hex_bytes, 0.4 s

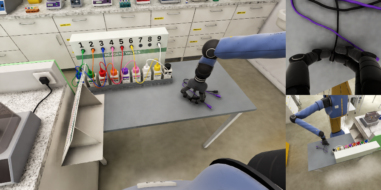R 312 703 549, 0 100 0, 87 0 -49, 9, tips 0 -18 159, 15 14 160, -15 14 160. Base. Camera 1506, 0 77 64, 100 0 0

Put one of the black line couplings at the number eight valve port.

800800800800800800F188007D68028007B680680082D80F800800800
